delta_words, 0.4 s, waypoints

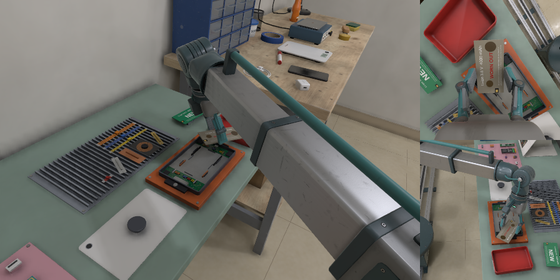R 65 443 653, 31 94 13, 40 0 -92, 57. Camera 509, 6 58 81, 99 -10 0

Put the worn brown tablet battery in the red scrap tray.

R right 35 away 61 cw 28 close 10
